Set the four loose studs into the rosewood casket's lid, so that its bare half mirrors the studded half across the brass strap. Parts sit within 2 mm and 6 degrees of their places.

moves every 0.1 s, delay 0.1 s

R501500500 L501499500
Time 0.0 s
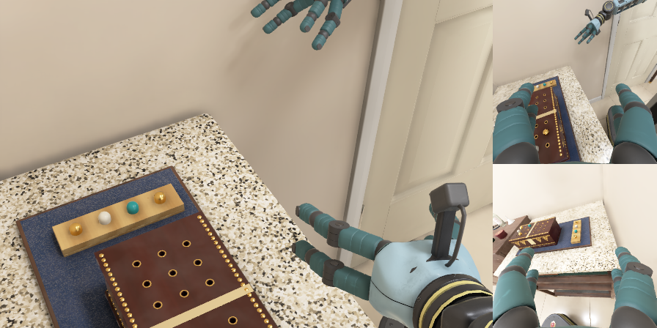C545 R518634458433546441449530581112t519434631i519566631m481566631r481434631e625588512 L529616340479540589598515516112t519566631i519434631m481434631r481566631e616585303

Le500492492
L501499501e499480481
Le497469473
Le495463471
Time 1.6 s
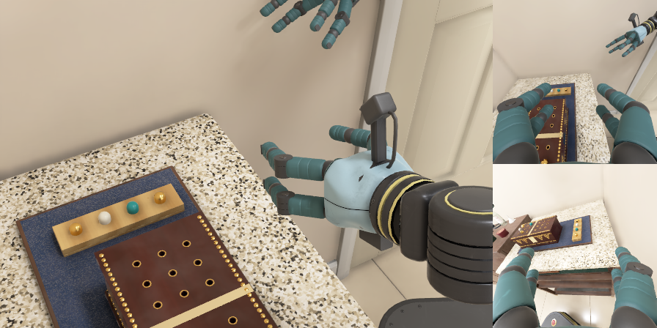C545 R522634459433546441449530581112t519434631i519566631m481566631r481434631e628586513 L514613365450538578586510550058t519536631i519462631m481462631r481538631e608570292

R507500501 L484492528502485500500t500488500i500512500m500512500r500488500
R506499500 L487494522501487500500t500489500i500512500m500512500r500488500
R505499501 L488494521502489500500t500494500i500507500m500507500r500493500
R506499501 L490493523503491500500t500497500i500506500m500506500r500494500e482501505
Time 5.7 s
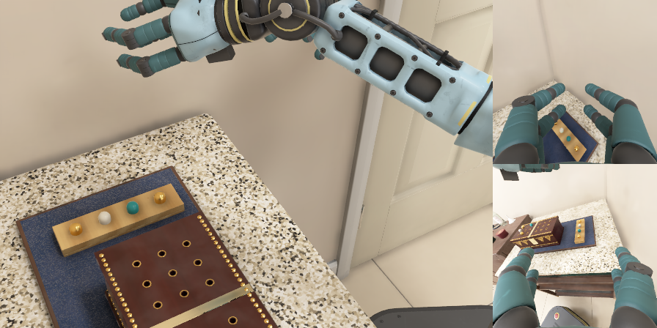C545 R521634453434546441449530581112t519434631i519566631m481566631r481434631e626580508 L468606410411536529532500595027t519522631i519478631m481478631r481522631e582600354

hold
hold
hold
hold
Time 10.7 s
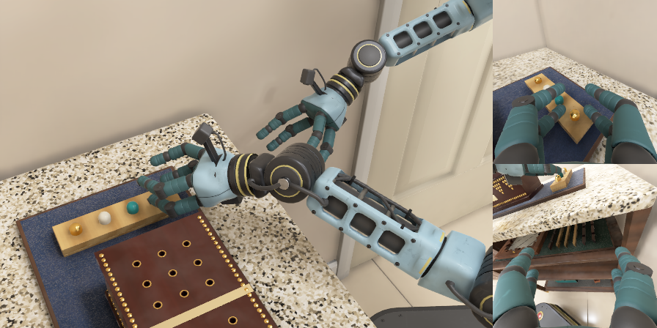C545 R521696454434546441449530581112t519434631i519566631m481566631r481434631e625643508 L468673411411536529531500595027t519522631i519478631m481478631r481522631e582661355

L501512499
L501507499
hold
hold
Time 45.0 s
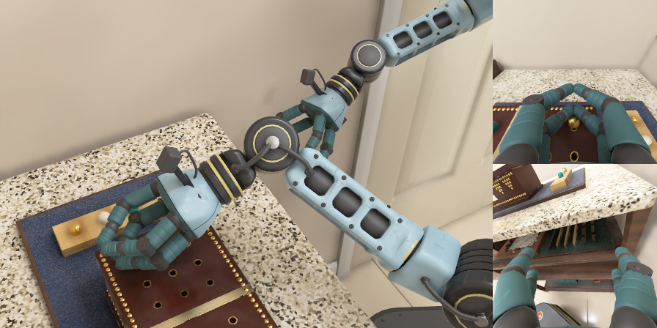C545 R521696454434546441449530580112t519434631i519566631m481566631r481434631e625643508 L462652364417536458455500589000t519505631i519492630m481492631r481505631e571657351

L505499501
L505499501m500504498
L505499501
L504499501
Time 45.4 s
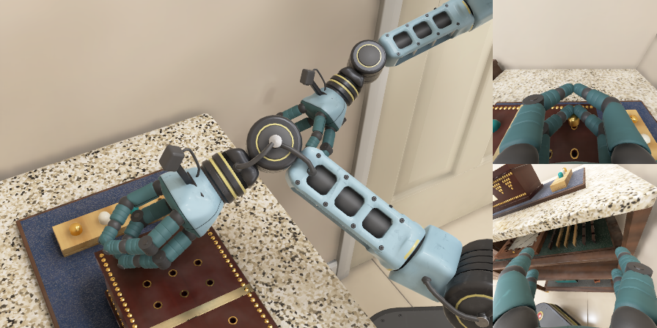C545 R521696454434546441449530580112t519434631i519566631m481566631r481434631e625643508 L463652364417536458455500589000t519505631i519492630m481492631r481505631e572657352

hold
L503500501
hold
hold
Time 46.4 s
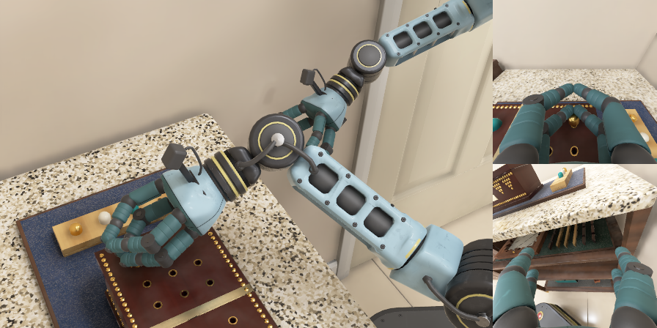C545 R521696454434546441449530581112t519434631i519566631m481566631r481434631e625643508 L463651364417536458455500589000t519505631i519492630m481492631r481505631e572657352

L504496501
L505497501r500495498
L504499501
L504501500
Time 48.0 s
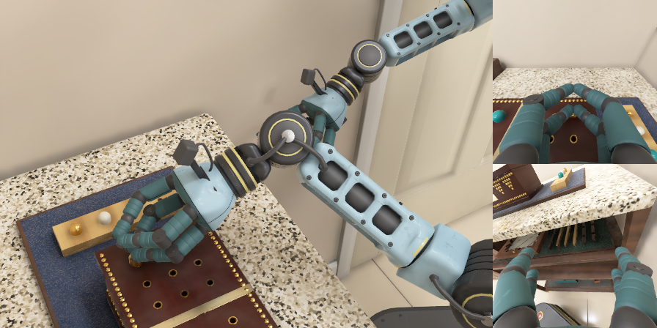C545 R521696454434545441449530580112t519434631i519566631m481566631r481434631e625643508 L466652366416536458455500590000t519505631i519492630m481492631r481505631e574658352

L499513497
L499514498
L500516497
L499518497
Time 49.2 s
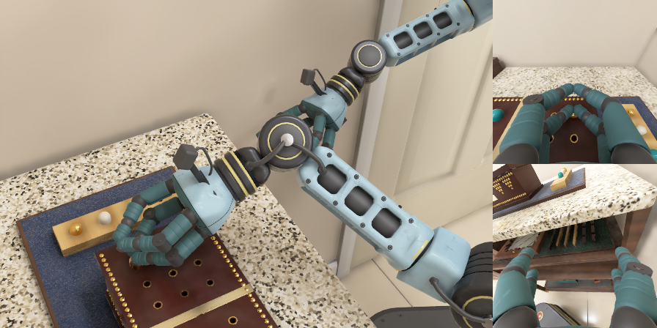C545 R521696454434546441449530581112t519434631i519566631m481566631r481434631e625643508 L466653366416536458455500590000t519505631i519492630m481492630r481505631e574659352

hold
hold
L501495499t500500499i500502499m500504499r500496498
L500488502t500507500i500495500m500497500r500504499
L498485513500503500500t500515501i500488501m500490501r500513500
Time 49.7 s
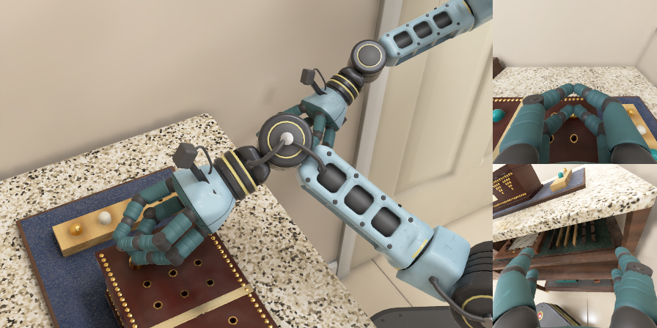C545 R521696454434546441449530580112t519434631i519566631m481566631r481434631e625643508 L466652366417536458455500589000t519506630i519491630m481492631r481505631e573658352

L495487526500507501500t500516501i500487501m500487501r500516500
L493493539500512501500m500489500
L491499546500517500500e494495506
L491504548500521500500t500501500e495497501
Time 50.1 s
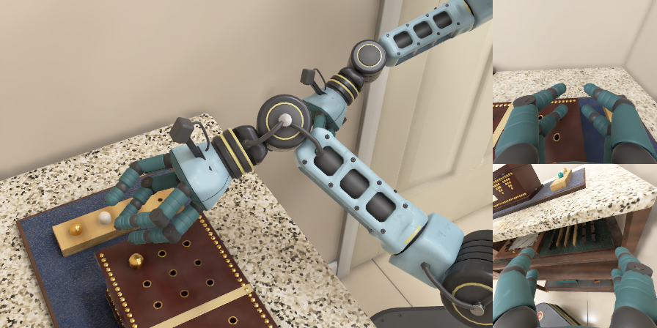C545 R521696454434546441449530581112t519434631i519566631m481566631r481434631e625643508 L463649377412536468466500594026t519522632i519479631m481480631r481520631e571657355

L491508547500522500500e496498498
L491513546501523500500e497498497
L491518546501523500500e496498497
L492526543501521500500
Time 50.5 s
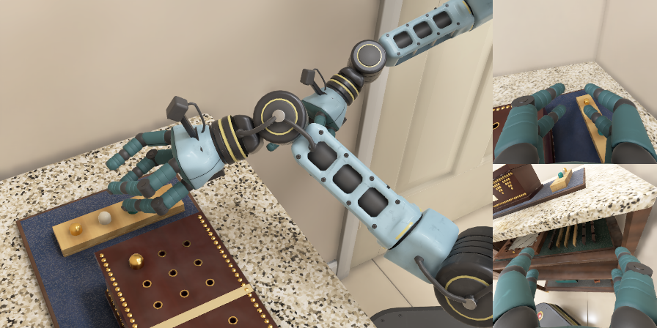C545 R521696454434546441449530581112t519434631i519566631m481566631r481434631e625643508 L460652394407536491490500599027t519522632i519478631m481479631r481521631e570656355

L493532538500517500500
L496533527500512500500
L498530517
L500524507
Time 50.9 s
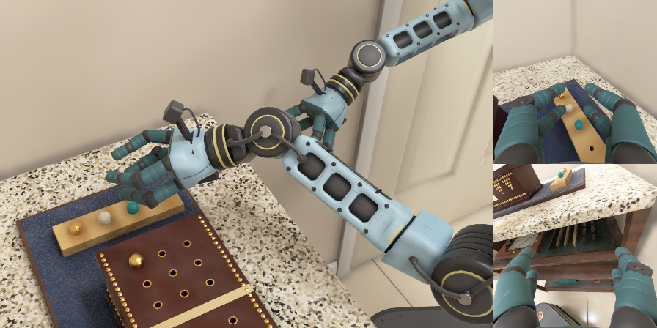C545 R521696454434546441449530581112t519434631i519566631m481566631r481434631e625643508 L458663405407536505505501600027t519521632i519478631m481478631r481521631e569655356

L501518502
L501513500
L501511499
hold
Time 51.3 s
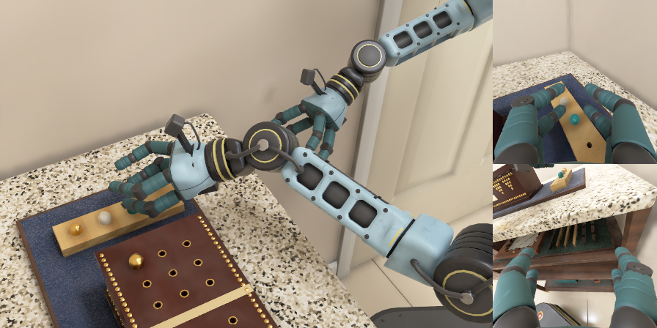C545 R521696454434546441449530581112t519434631i519566631m481566631r481434631e625643508 L458668406407536506506500600027t519521632i519478631m481478631r481521631e570656357

L501504499
hold
hold
hold
L501504499
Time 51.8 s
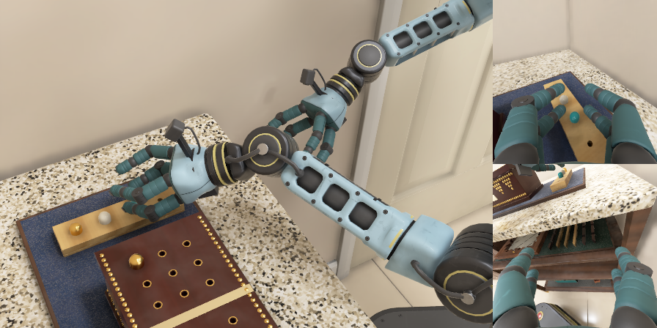C545 R521696454434546441449530580112t519434631i519566631m481566631r481434631e625643508 L458669406407536506506500600027t519521632i519478631m481478631r481521631e570656357

L501509498
L501513498
L500513499e499500498
L500511499e498499499
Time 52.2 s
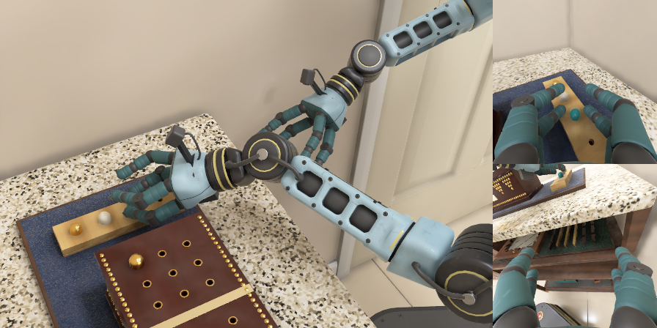C545 R521696454434546441449530580112t519434631i519566631m481566631r481434631e625643508 L458673405407536506506500600027t519521632i519478631m481478631r481521631e571656357

L500508499
L501505499
hold
hold
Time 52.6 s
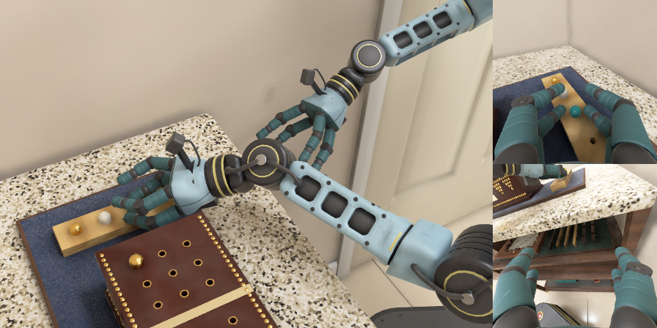C545 R521696454434546441449530580112t519434631i519566631m481566631r481434631e625643508 L458675405407536506506500600027t519521632i519478631m481478631r481521631e570656356

hold
L502500499t500494500i500505500m500505500r500495500
L502499500
Lt500494500i500505500
Lt500494500i500505500m500505500r500494500
Lt500494500i500505500m500505500r500494500
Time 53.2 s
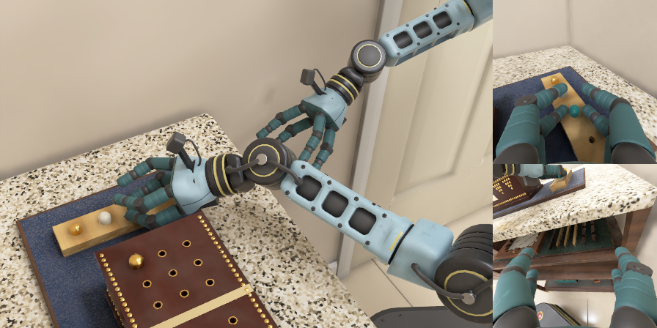C545 R521696454434546441449530580112t519434631i519566631m481566631r481434631e625643508 L458675406407536506506500600016t519515632i519483631m481483631r481518631e571656357

Lt500494500i500505500r500494500
Lt500494499i500505500m500499500r500499499
L501500499t500494500i500505500m500499500r500499499
Lt500495500i500505500
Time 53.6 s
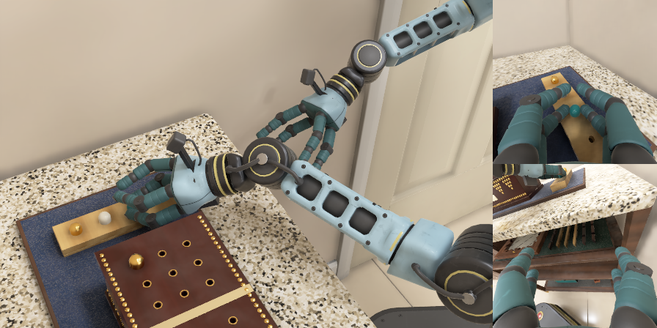C545 R521696454434546441449530580112t519434631i519566631m481566631r481434631e625643508 L458675406407536506506500600004t519508631i519488631m481484631r481516632e571656356

Lt500497500i500505500
Li500505500
Lt500497498i500504498m500505498r500495498
Lt500496498i500505497m500506498r500493498
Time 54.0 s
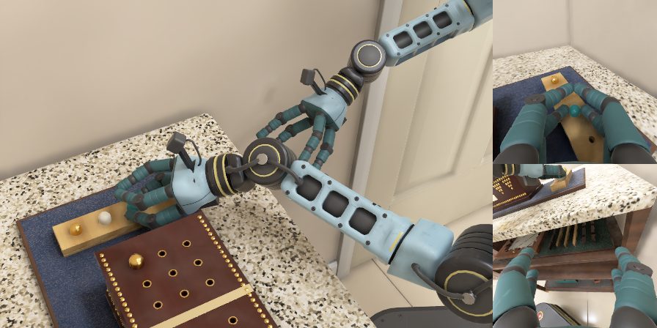C545 R521696454434546441449530580112t519434631i519566631m481566631r481434631e625643508 L458675406407536506506500600000t519505632i519492632m481484631r481516631e571656357

L501499499m500506498
L501494499
L501487498
L502476497
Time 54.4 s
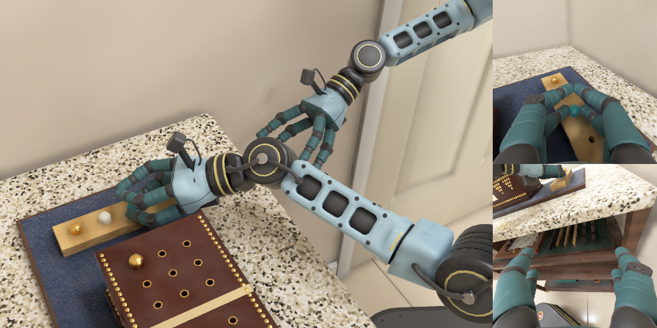C545 R521696454434546441449530580112t519434631i519566631m481566631r481434631e625643508 L458674406407536506506500600000t519504631i519492631m481485631r481515631e571656356

L503466493
L506457483500499500500e499501488
L509451471500498500500e500503481
L513453458500497501500e504505474
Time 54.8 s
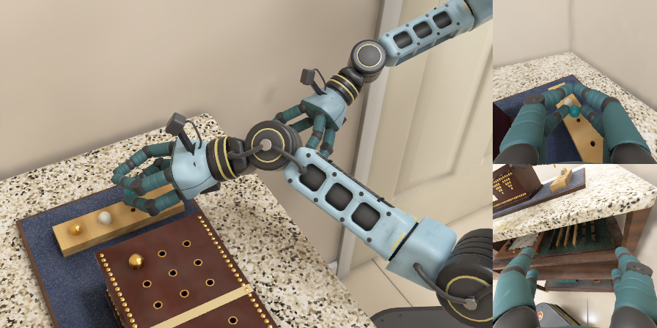C545 R521696454434546441449530580112t519434631i519566631m481566631r481434631e625643508 L459661401407536505506500600000t519504631i519492631m481485631r481515631e571657353

L516458449500496501500i500504498e507506470
L518465442500496501500e511507466
L520471438500496500500e514506464
L520477435500496500500e516505462
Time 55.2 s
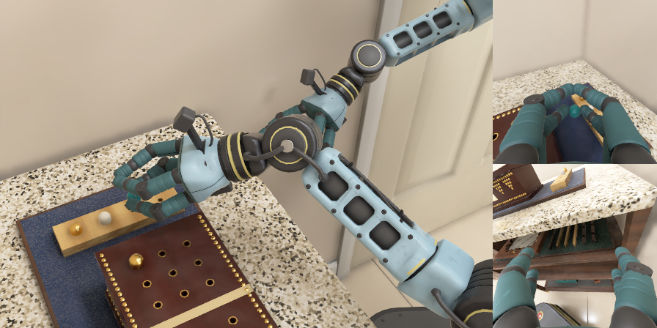C545 R521696454434546441449530580112t519434631i519566631m481566631r481434631e625643508 L465648383407536502502500600000t519504631i519491631m481485631r481515631e574659342

L520482434500496500500e519504461
L520487434e522502459
L520492436500497500500e524500460
L517498445e524499464
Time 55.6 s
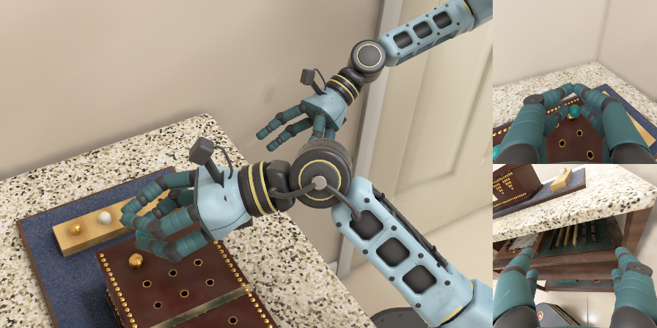C545 R521696454434546441449530580112t519434631i519566631m481566631r481434631e625643508 L471644362407536499499500600000t519504631i519491631m481485631r481515631e580660328

L514503457e521499472
L508508473i500504498
L505511486t500498498
L502512495
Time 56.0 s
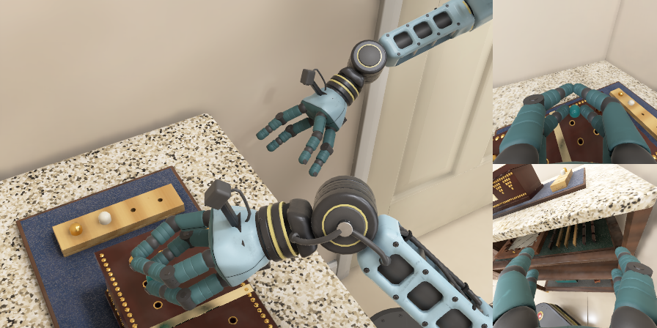C545 R521696454434546441449530581112t519434631i519566631m481566631r481434631e625643508 L474645351407536498498500600000t519504631i519491631m481485631r481515631e586660321

L501512498t500498499
L501508499
hold
hold
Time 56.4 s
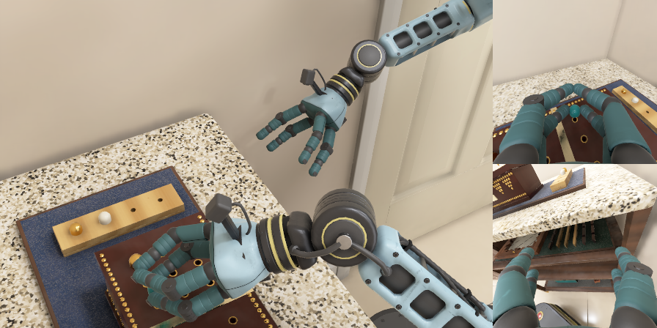C545 R521696454434546441449530581112t519434631i519566631m481566631r481434631e625643508 L474649350407536498497500600000t519505631i519492630m481485631r481515631e588660321

L501500500t500498499i500503499
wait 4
L501499500
L501499501
hold
hold
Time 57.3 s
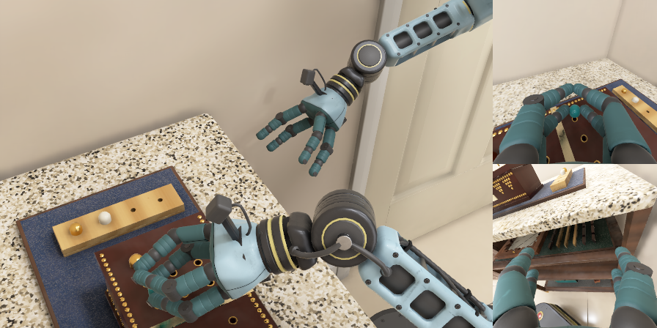C545 R521696454434546441449530581112t519434631i519566631m481566631r481434631e625643508 L474649351407536498497500600000t519504630i519491631m481485631r481515631e588660322

hold
L501503500
L501507500
L501510500
L501510500
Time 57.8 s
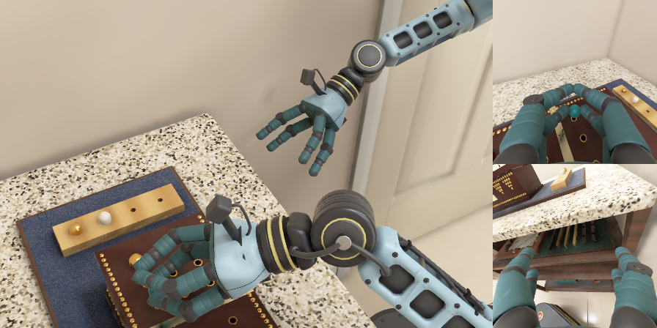C545 R521696454434546441449530581112t519434631i519566631m481566631r481434631e625643508 L474650351407536498497500600000t519504630i519491631m481485631r481515631e589661322

L501509499
L501507499
L501506499
L501504500
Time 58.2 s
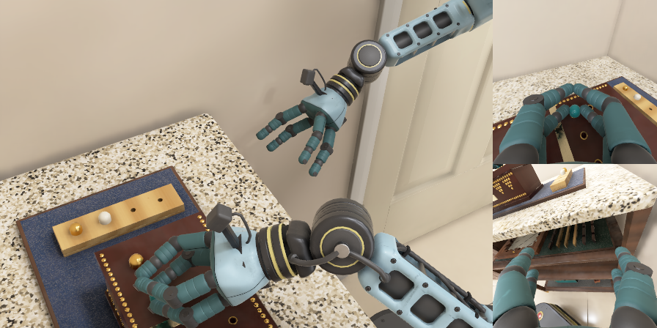C545 R521696454434546441449530581112t519434631i519566631m481566631r481434631e625643508 L474653351407536498497500600000t519504630i519491631m481485631r481515631e590661322

L501503500
hold
L500497500
L500493500
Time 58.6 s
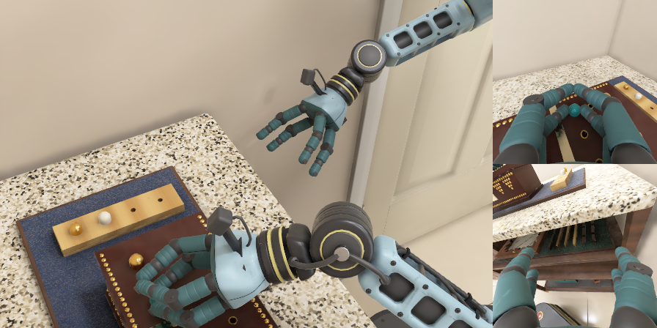C545 R521696454434546441449530581112t519434631i519566631m481566631r481434631e625643508 L474654351407536497497500600000t519504630i519491631m481485631r481515631e590661322

L500489500e495497496
L501488500
L502490500
L501494499m500504499
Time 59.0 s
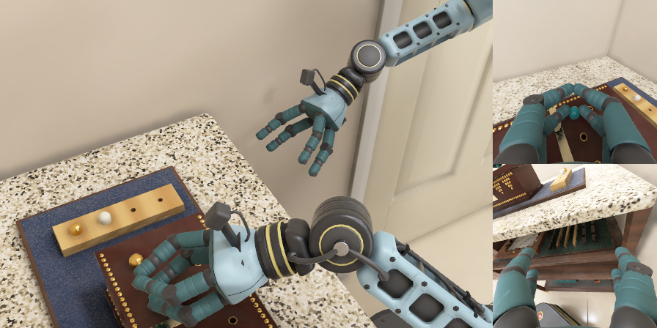C545 R521696454434546441449530581112t519434631i519566631m481566631r481434631e625643508 L474651351407536498497500600000t519504630i519491631m481487630r481512630e589660322

hold
hold
Lt500502501i500502501m500501502r500498502
Lm500501502
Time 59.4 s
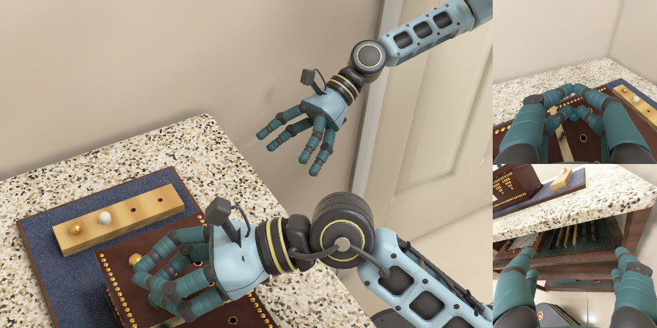C545 R521696454434546441449530581112t519434631i519566631m481566631r481434631e625643508 L474650351407536498497500600000t519505630i519491631m481490629r481510630e588660321

Lm500502501r500498501
Li500503500m500504500r500495500
L501501500t500499500m500505500
L501503499t500493497i500510495m500510496r500490496
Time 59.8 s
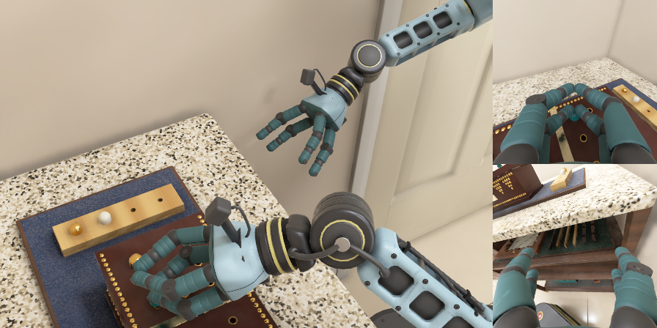C545 R521696454434546441449530581112t519434631i519566631m481566631r481434631e625643508 L474650351407536498497500600000t519507632i519493632m481492631r481507631e588660321

L501506499t500484491i500524486m500522487r500478487
L501508499t500481489i500527482m500526483r500474483
L501510499500500500500t500489494i500517490m500516491r500483491
L500512499t500497498i500507496m500505497r500494497
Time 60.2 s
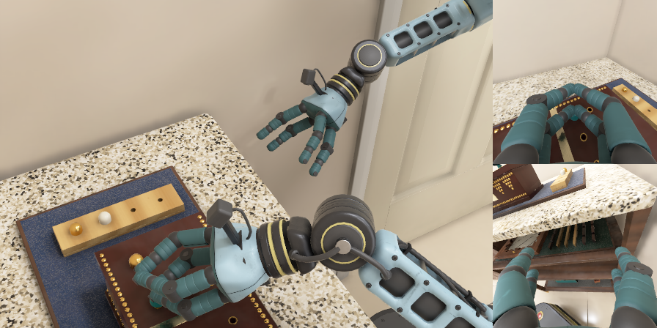C545 R521696454434545441449530580112t519434631i519566631m481566631r481434631e625643508 L474651351407536498497500600000t519505630i519494631m481494630r481505631e589660322

L500513498t500499499i500503498m500502499r500498498
L500513498t500499499i500503498
L500513498m500503498
L499515499
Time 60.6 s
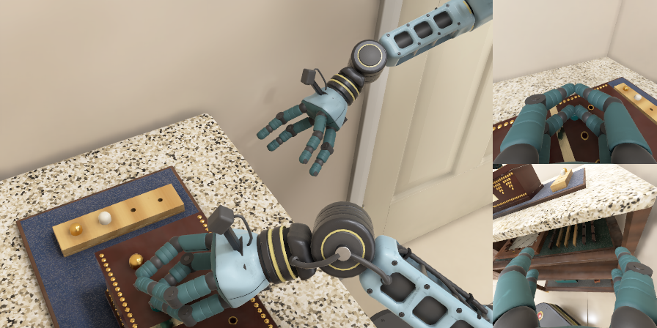C545 R521696454433545441449530580112t519434631i519566631m481566631r481434631e625643508 L474653351406535498498500600000t519506630i519493631m481493630r481506630e590661322

L499516498m500503499
L499516498m500503499
L499512499
L500504500
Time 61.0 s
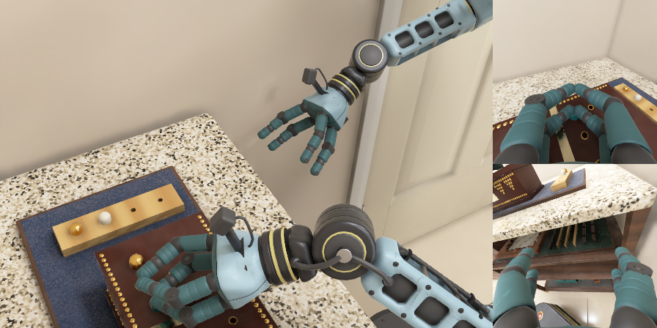C545 R521696454433545441449530580112t519434631i519566631m481566631r481434631e625643508 L474653351406534498498500600000t519506630i519493631m481492630r481506630e591661322

L500501500t500499499i500503498m500504499r500496499
L500500500
hold
Li500503499
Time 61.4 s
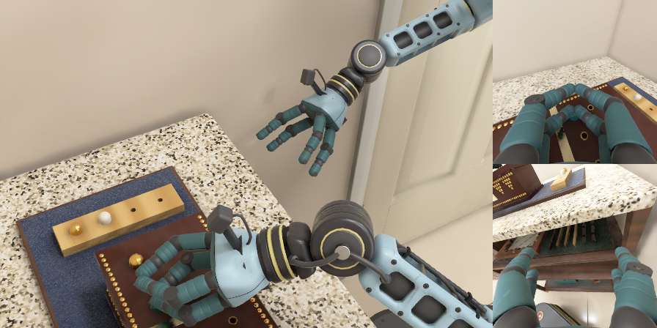C545 R521696454434546441449530581112t519434631i519566631m481566631r481434631e625643508 L474653351407536498497500600000t519507630i519493630m481492630r481506630e590661322

hold
Lr500496499
L501501500
L501494500t500503501i500498500m500500499r500501500e496498497
L499487503t500512501i500489500m500492500r500509500e491497498
L493482513t500517501i500483501m500487501r500515501
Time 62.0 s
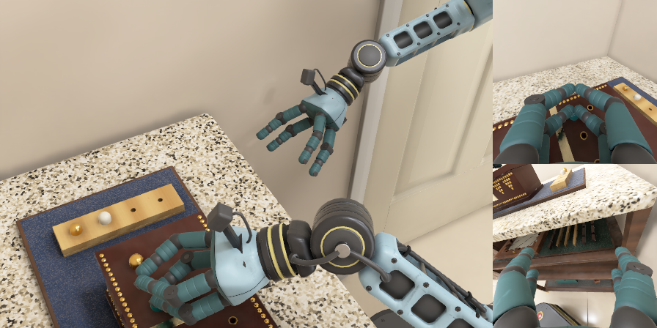C545 R521696454434546441449530581112t519434631i519566631m481566631r481434631e625643508 L474651351407536498497500600003t519510631i519491630m481491630r481507630e589661322

L487482525m500487501r500514501
L480488539
L475493549t500502500i500497500m500496500
L472499555e466494540
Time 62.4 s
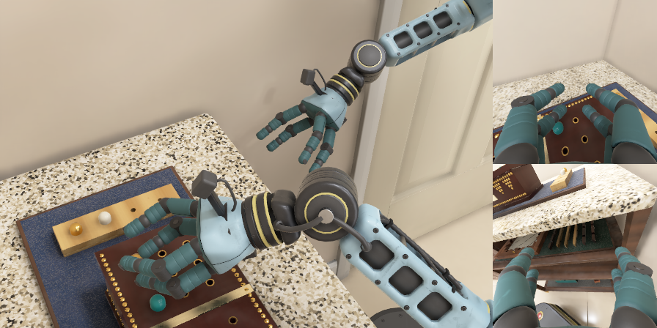C545 R521696454434546441449530581112t519434631i519566631m481566631r481434631e625643508 L468647362407536497497500600031t519524631i519477631m481479631r481521631e580660331

L471503557t500499500e468491540
L472508556e471489540
L472512556t500499500i500501500e474487541
L473517555e477485540
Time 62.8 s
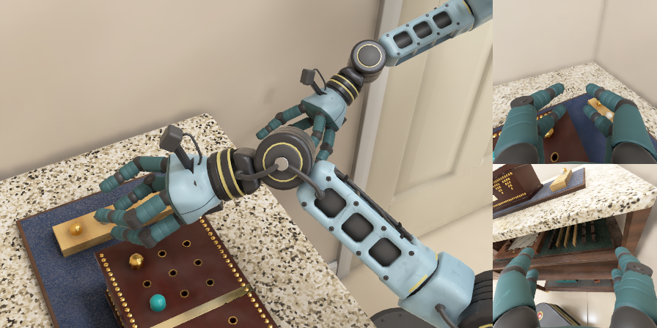C545 R521696454434546441449530581112t519434631i519566631m481566631r481434631e625643508 L458649381407536497497500600029t519523631i519477631m481478631r481521631e570657344

L474522552t500499500e479483538
L478529546i500501500e483484533
L482533537
L489532525
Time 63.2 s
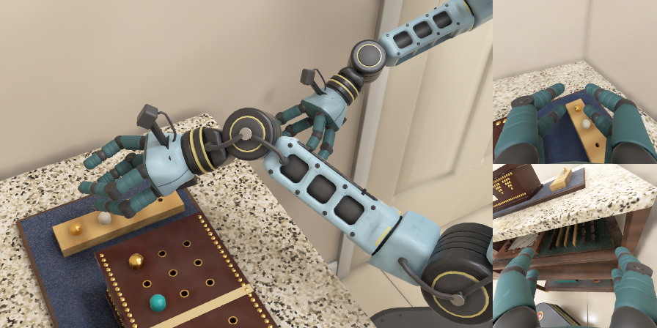C545 R521696454434546441449530581112t519434631i519566631m481566631r481434631e625643508 L450658397407536497497500600027t519522631i519478631m481478631r481521631e564651356

L494528514
L498523505
L500518501
L501514499
